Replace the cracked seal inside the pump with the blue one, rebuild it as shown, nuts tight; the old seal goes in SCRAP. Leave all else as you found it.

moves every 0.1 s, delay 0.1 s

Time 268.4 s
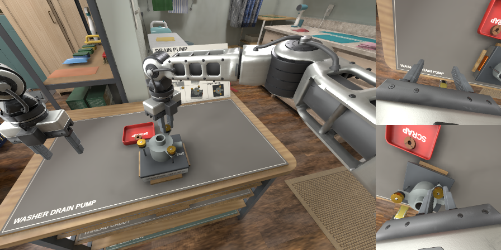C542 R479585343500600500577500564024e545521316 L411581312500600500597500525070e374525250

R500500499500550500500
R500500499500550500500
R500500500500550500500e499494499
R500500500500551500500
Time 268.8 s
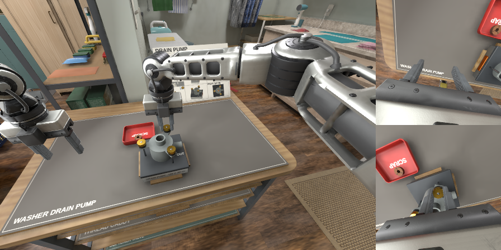C542 R479585343500600500600500495023e545520315 L411581312500600500597500525070e374525250

R500500500500551500500
R500500500500551500500
R500500500500550500500
R500500500500550500500
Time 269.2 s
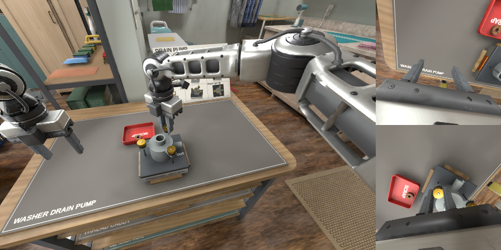C542 R479585343500600500569500427023e544518315 L411581312500600500597500525070e374525250

R500500500500551500500
R500500500501551500500
R500500500501551500500e498493499
R500500500500551500500
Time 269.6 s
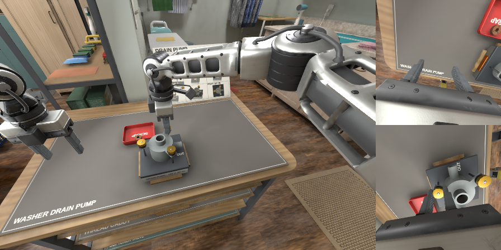C542 R479585343500600500500500400023e544516315 L411581312500600500597500525070e374525250

R500500500500551500500
R500500500500551500500
R500500500500552500500
R500500500500553500500e497491498
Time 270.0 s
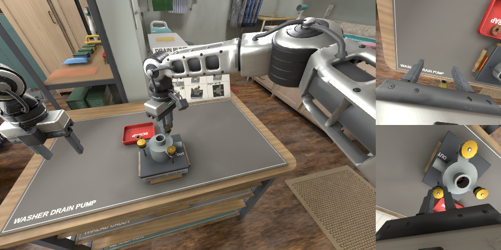C542 R479585343500600500433500426024e544515314 L411581312500600500597500525070e374525250

R500500500500550500500
R500500500500531500500
R500500500500512500500
hold
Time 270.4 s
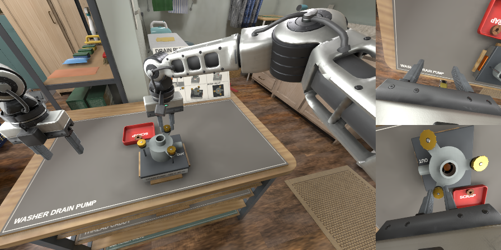C542 R479586343500600500404500473023e543512314 L411581312500600500597500525070e374525250

hold
R500500500500497500510
R500500500500492500500
R500500500500478500500
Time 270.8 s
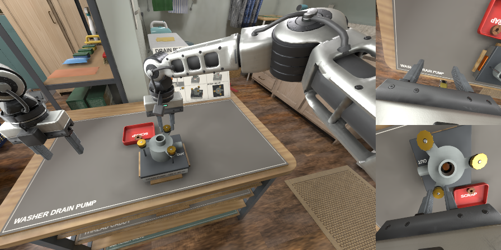C542 R479586343500600500404500471033e543513314 L411581312500600500597500525070e374526250

R500500500500464500500
R500500500500457500500
R500500500500459500500
R500500500500474500500
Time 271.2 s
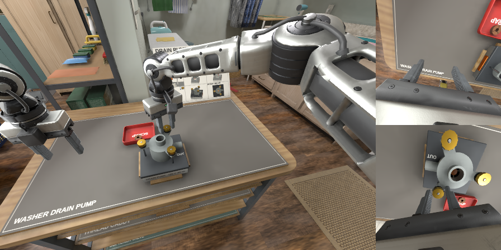C542 R479586343500600500432500427033e544515315 L411581312500600500597500525070e374525250

hold
hold
R500500500500500500500
R500500500500500500467
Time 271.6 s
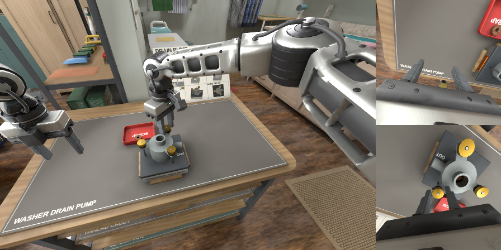C542 R479586343500600500443500417033e544515315 L411581312500600500597500525070e374525250

hold
hold
R500500500500500500500
R500500500500507500500
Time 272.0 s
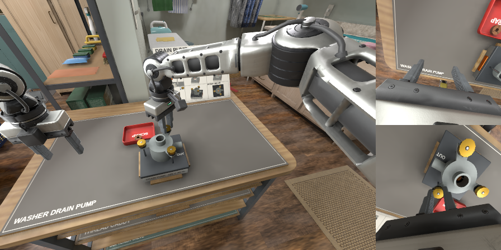C542 R479586343500600500444500417023e544515315 L411581312500600500597500525070e374525250

R500500500500521500500
R500500500500532500500
R500500500500535500500
R499500500500528500500
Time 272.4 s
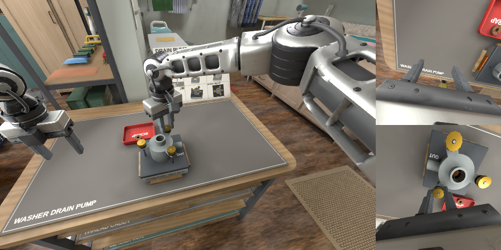C542 R479586343500600500417500444025e543514314 L411581312500600500597500525070e374525250

R500500500500514500500
hold
hold
R500500500500501500511
hold
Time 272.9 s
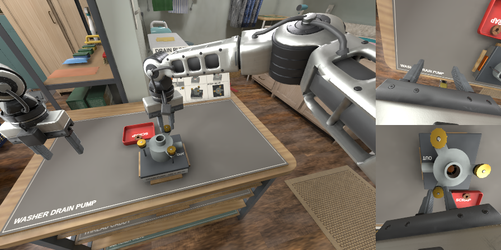C542 R479586343500600500411500454024e543514314 L411581312500600500597500525070e374525250

hold
hold
R500499500
R500495500
R500490500500499500500
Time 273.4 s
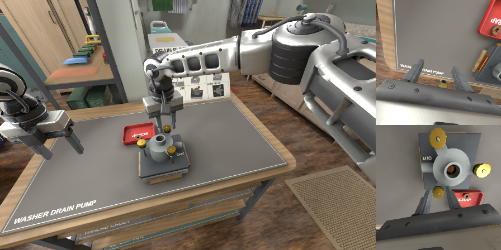C542 R479585343500600500411500455035e543513314 L411581312500600500597500525070e374525250

R501484500500498500500
R503482500500495500500
R510486502500485500500
R519492505500473500500e516495500
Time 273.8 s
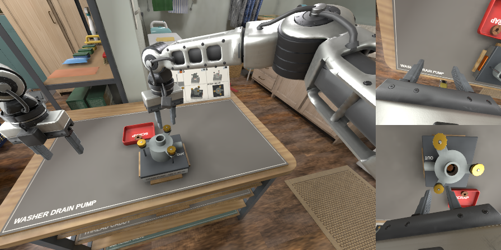C542 R480579343500600500414500449035e546511314 L411581312500600500597500525070e374526250

R527497508500461500500
R533501509500452500534
R536503509500447500500
R537503509500445500500
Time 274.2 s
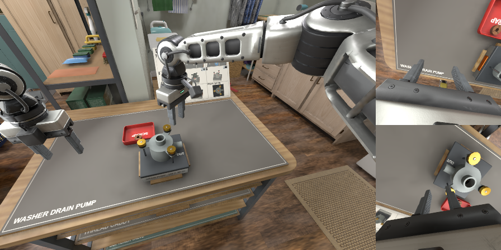C542 R493578346500600500460500409063e558511314 L411581312500600500597500525070e374525250

R537503509500445500500
R537503510500445499500
R537503510500445499500e527503494
R537503510500444500500
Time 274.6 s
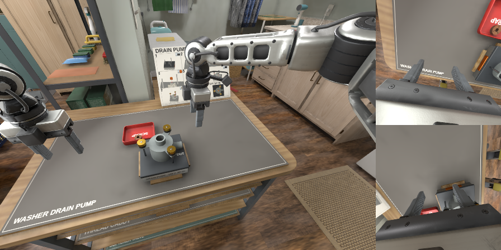C542 R509579351500600500540500408069e571514312 L411581312500600500597500525070e374525250

R537502510500444500500
R537503509500445500500
R535503509500447499500
R532502508500451499500
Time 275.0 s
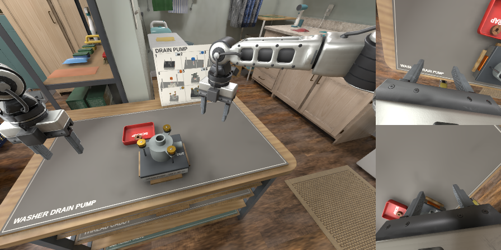C542 R525580355499600500594501467069e582517309 L411581312500600500597500525070e374525250

R526502507500461500500
R520502505500471500500
R512501503500482500500
R506500502500490500500e502498499
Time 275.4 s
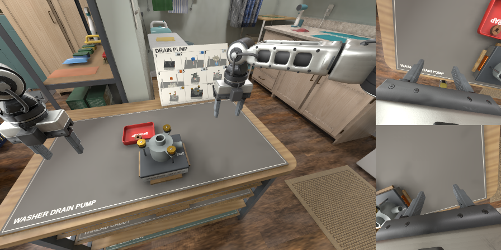C542 R535581357499600500598501520069e587519307 L411581312500600500597500525070e374525250

Re499495500
hold
hold
R500500500
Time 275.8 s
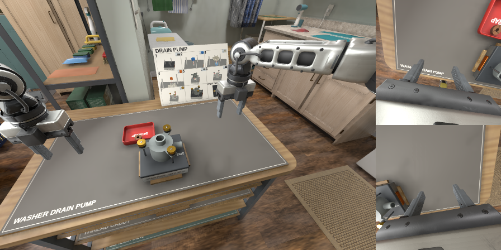C542 R536581358499600500597501525069e587518307 L411581312500600500597500525070e374525250

hold
hold
hold
hold
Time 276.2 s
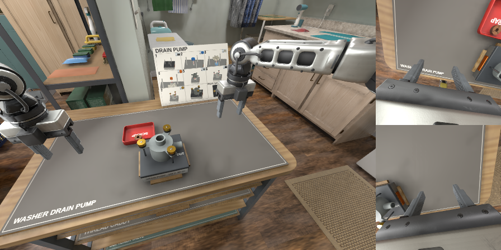C542 R536581358499600500597501525069e587518307 L411581312500600500597500525070e374525250

hold
hold
hold
hold
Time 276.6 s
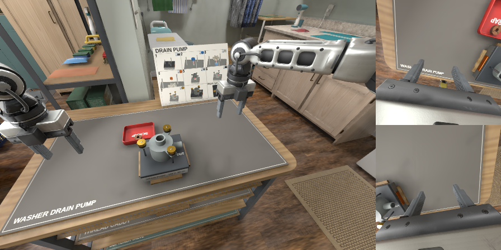C542 R536581358499600500597501525069e587518307 L411581312500600500597500525070e374525250

done
